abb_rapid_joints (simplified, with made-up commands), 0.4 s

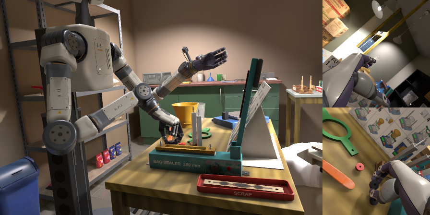R joints 8 28 -36 126 4 -85 41, 439 -131 43, 0 0 -100, 100 6 0, 19, tips 15 30 124, 24 64 125, 6 64 125, -9 40 58, -21 39 53. L joints 27 19 -16 105 79 -29 44, 607 51 380, 11 -99 12, -96 -14 -22, 96, tips 15 12 123, 21 -106 124, 4 -106 125, -13 -107 122, -28 -104 102. Torso joints 693. Base. Camera 572 -985 317, -19 97 -16, 98 18 -6
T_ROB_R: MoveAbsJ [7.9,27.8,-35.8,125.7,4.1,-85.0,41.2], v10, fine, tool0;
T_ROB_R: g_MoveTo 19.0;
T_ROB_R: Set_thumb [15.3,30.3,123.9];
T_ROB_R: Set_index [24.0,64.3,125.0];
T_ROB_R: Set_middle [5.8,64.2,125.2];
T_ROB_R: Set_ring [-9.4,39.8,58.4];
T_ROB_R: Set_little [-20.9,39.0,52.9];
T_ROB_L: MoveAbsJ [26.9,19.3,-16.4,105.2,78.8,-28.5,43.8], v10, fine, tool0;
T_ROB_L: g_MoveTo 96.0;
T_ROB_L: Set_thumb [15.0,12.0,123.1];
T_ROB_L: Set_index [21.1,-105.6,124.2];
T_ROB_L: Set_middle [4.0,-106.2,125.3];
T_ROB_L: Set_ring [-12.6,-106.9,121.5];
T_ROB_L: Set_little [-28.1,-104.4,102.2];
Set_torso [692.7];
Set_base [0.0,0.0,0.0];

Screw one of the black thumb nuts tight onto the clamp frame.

T_ROB_R: MoveAbsJ [9.6,41.6,-27.0,131.7,28.1,-79.4,27.1], v200, fine, tool0;
T_ROB_R: g_MoveTo 4.5;
T_ROB_R: Set_thumb [16.1,43.3,119.9];
T_ROB_R: Set_index [22.9,57.5,123.0];
T_ROB_R: Set_middle [5.6,56.5,122.3];
T_ROB_R: Set_ring [-10.0,42.5,56.2];
T_ROB_R: Set_little [-21.3,40.8,51.1];
Set_base [0.0,-0.1,0.0];
